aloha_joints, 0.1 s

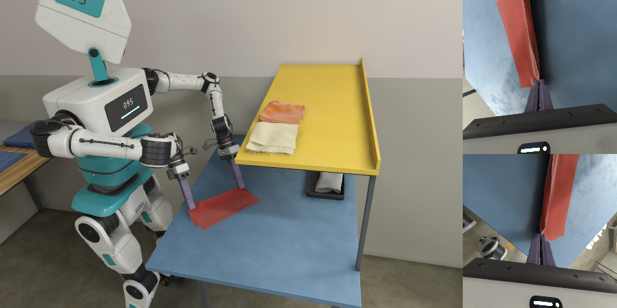R joints 82 -12 -118 105 66 -95 72, 317 4 29, 38 -31 -87, 68 -55 49, 3. L joints 58 60 -87 118 50 -50 -61, 454 175 29, 38 -31 -87, -68 54 -49, 2. Torso joints 380. Base. Camera 887 -815 841, -36 77 -52, 92 37 -9
[1.014, 1.041, -1.512, 2.056, 0.870, -0.868, -1.069, 0.02, 1.437, -0.207, -2.052, 1.829, 1.148, -1.660, 1.254, 0.02, 0.380, 0.000, 0.000, 0.000]

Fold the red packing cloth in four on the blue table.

[1.024, 1.033, -1.511, 2.050, 0.887, -0.885, -1.076, 0.17, 1.442, -0.195, -2.043, 1.838, 1.152, -1.655, 1.249, 0.17, 0.380, 0.000, 0.000, 0.000]
